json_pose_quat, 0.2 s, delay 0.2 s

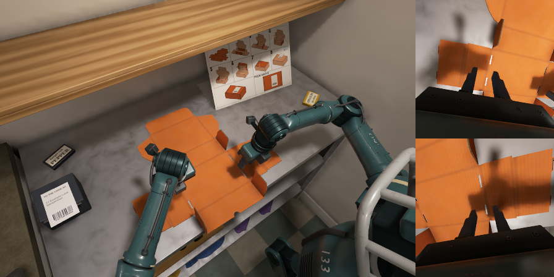R 439 -88 59, 19 9 -98, -14 -98 -11, 36. L 520 154 94, 24 -12 -96, -19 -98 8, 33. Base. Camera 218 325 751, 44 -44 -79, -67 -74 4
{"right": {"position": [0.439, -0.088, 0.059], "rotation": [0.050, -0.992, 0.076, -0.090], "gripper": 0.036}, "left": {"position": [0.520, 0.154, 0.094], "rotation": [0.051, 0.987, -0.090, 0.126], "gripper": 0.033}, "base": [0.000, 0.000, 0.000]}

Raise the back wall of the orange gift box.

{"right": {"position": [0.472, -0.037, 0.043], "rotation": [0.014, -0.996, 0.081, -0.029], "gripper": 0.063}, "left": {"position": [0.602, 0.123, 0.100], "rotation": [0.009, 0.988, -0.081, 0.134], "gripper": 0.042}}
